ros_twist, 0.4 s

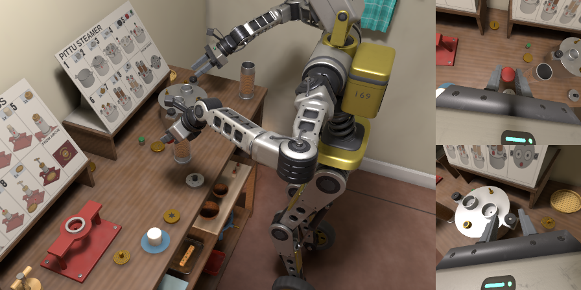R 548 -47 155, 62 53 -58, 65 -76 0, 42. L 429 389 213, 67 -8 -74, -13 -99 0, 28. Base. Camera -80 1208 1051, 29 -68 -68, -92 -40 1

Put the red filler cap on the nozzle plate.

right_twist: {linear: {x: 0.000, y: 0.000, z: 0.000}, angular: {x: 0.00, y: 0.00, z: 0.00}}
right_gripper: {position: 0.042}
left_twist: {linear: {x: 0.045, y: -0.241, z: 0.002}, angular: {x: 0.00, y: 0.00, z: -0.33}}
left_gripper: {position: 0.019}
cmd_vel: {linear: {x: 0.000, y: 0.000}, angular: {z: 0.000}}
